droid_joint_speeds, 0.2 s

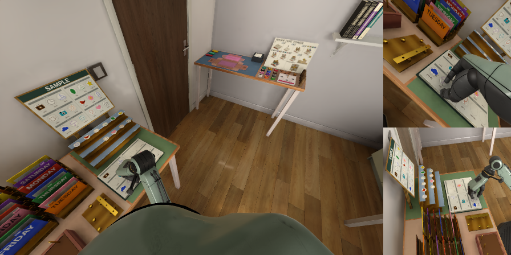R joints 6 1 135 24 -106 -29, 474 53 37, -1 -1 -100, 81 58 -2, 9, tips 19 36 149, 21 76 150, 8 53 90, -13 49 80. Torso joints 544. Base. Camera 93 -45 722, 55 -38 -75, -57 -82 0

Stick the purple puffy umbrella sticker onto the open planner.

[0.19, -0.02, 0.12, 0.34, 0.10, -0.05, 0.96, 0.000, 0.026, 0.000, 0.002, -0.018, 0.003, 0.000, 0.000, 0.000, 0.000, 0.000, 0.000, 0.000, 0.000, 0.000, 0.00]
